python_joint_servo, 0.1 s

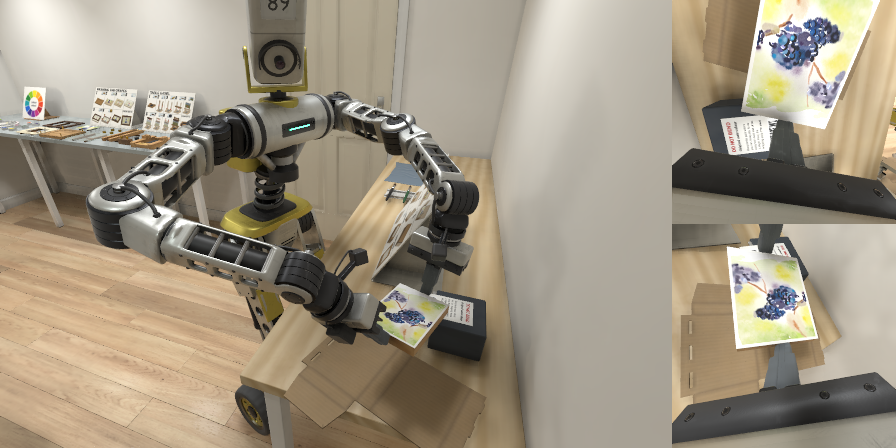R joints 77 62 -91 90 -71 43 -84, 537 -246 146, 37 54 -76, 89 2 45, 0. L joints 90 -15 -113 28 -61 79 -47, 539 -73 144, -9 -12 -99, -99 -4 10, 0. Torso joints 431. Base. Camera 751 -633 606, -56 68 -48, 77 63 0
right.servo_j([1.342, 1.078, -1.587, 1.564, -1.231, 0.751, -1.468])
right.gripper.move(0.000)
left.servo_j([1.569, -0.262, -1.966, 0.496, -1.065, 1.375, -0.825])
left.gripper.move(0.000)
torso.move(0.431)
base.move(0.000, 0.000, 0.000)

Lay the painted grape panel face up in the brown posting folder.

right.servo_j([1.289, 1.150, -1.584, 1.628, -1.203, 0.718, -1.515])
left.servo_j([1.566, -0.265, -1.979, 0.612, -1.032, 1.274, -0.750])
